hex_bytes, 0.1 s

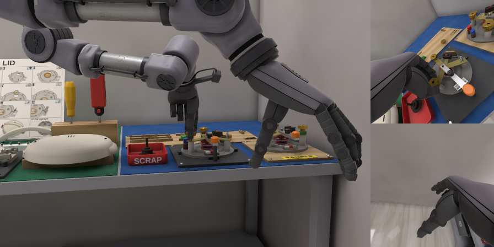R 151 140 492, 0 100 0, 95 0 -30, 96, tips 15 -12 123, 26 105 124, 5 106 125, -16 106 122, -40 102 103. L 12 189 972, 0 100 0, -6 0 -100, 19, tips 15 -28 124, 22 -63 125, 5 -62 125, -12 -43 56, -28 -40 51. Base. Camera 253, 0 17 99, 100 1 0

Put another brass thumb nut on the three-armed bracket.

8008008008008008000008008008008008008008008008008008008008008008008058008037FF8018F0F56800800800800800800800800800800800800800800800800800800
